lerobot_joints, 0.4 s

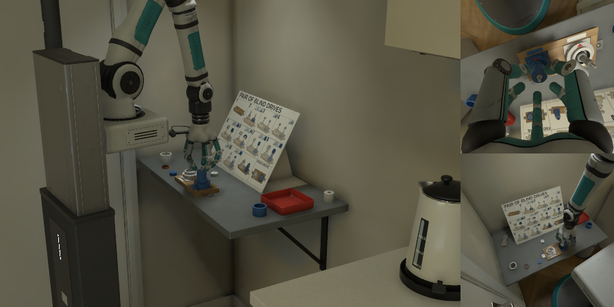R joints -9 26 142 -1 12 -2, 370 50 97, 0 0 -100, 98 21 0, 48, tips 0 -32 146, 31 -10 146, 19 26 147, -19 26 146, -31 -10 147. Torso joints 787. Base. Camera -678 -1673 792, 53 79 -31, 83 -56 -1
{"j1.pos": -9.2, "j2.pos": 25.5, "j3.pos": 142.2, "j4.pos": -1.0, "j5.pos": 12.1, "j6.pos": -1.8, "grip.pos": 30, "thumb_x.pos": 0.0, "thumb_y.pos": -31.7, "thumb_z.pos": 146.3, "index_x.pos": 30.5, "index_y.pos": -9.5, "index_z.pos": 146.2, "middle_x.pos": 19.0, "middle_y.pos": 25.9, "middle_z.pos": 146.5, "ring_x.pos": -18.7, "ring_y.pos": 25.9, "ring_z.pos": 146.4, "little_x.pos": -30.7, "little_y.pos": -9.6, "little_z.pos": 146.6, "t1.pos": 787.2, "forward.pos": 0.0, "left.pos": 0.0, "turn_left.pos": 0.0}

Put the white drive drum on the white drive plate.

{"j1.pos": 3.1, "j2.pos": 23.8, "j3.pos": 137.5, "j4.pos": -5.2, "j5.pos": 14.6, "j6.pos": -24.5, "grip.pos": 30, "thumb_x.pos": 0.0, "thumb_y.pos": -31.8, "thumb_z.pos": 146.3, "index_x.pos": 31.2, "index_y.pos": -10.0, "index_z.pos": 146.1, "middle_x.pos": 18.7, "middle_y.pos": 25.8, "middle_z.pos": 146.5, "ring_x.pos": -19.4, "ring_y.pos": 26.4, "ring_z.pos": 146.1, "little_x.pos": -30.8, "little_y.pos": -9.5, "little_z.pos": 146.6, "t1.pos": 787.1, "forward.pos": -0.1, "left.pos": -0.2, "turn_left.pos": 0.0}
